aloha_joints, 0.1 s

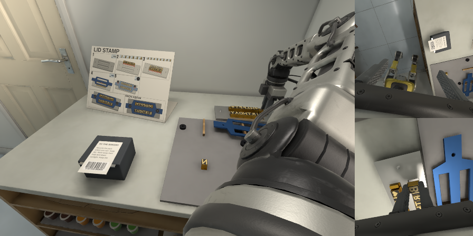R joints 25 112 -77 55 -41 66 -93, 117 -754 918, 0 0 -100, -47 88 0, 21. L joints 150 -12 -130 45 -16 106 -135, 402 -42 1276, 0 0 -100, 0 -100 0, 110. Torso joints 390. Base. Head -55 35. Camera 91 -72 1280, 47 -67 -58, -82 -58 0
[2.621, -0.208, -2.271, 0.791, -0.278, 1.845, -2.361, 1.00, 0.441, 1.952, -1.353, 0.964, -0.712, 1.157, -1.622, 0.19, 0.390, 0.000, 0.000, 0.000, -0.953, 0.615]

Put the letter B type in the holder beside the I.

[2.622, -0.207, -2.271, 0.792, -0.279, 1.845, -2.361, 1.00, 0.444, 1.932, -1.373, 0.963, -0.708, 1.131, -1.621, 0.11, 0.390, 0.000, 0.000, 0.000, -0.953, 0.615]
